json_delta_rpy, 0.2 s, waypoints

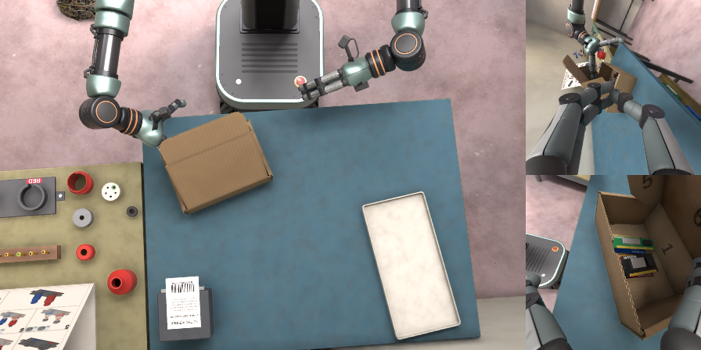R 524 -198 925, 10 74 -66, 94 16 31, 126, tips 0 -102 126, 12 103 129, -12 102 129. L 429 79 1014, 27 -90 -35, -39 23 -89, 0, tips 0 3 145, 12 -7 146, -12 -6 146. Base. Camera 799 -20 2161, -15 0 -99, 0 100 0

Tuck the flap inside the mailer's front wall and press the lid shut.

{"right": {"position": {"x": 5.6, "y": 0.6, "z": -4.6}, "rotation": {"roll": 3.6, "pitch": 8.6, "yaw": -2.2}, "thumb": {"thumb_x": 0.0, "thumb_y": 0.4, "thumb_z": 0.4}, "index": {"index_x": 0.0, "index_y": -0.6, "index_z": 0.0}, "middle": {"middle_x": 0.0, "middle_y": 0.8, "middle_z": -0.5}}, "left": {"position": {"x": 0.1, "y": -0.2, "z": -0.1}, "thumb": {"thumb_x": 0.0, "thumb_y": -0.2, "thumb_z": 0.1}, "index": {"index_x": 0.0, "index_y": 1.4, "index_z": -0.4}, "middle": {"middle_x": 0.0, "middle_y": 1.9, "middle_z": -0.9}}, "base": {"forward": 0.1, "left": 0.0, "turn_left": 0.0}}
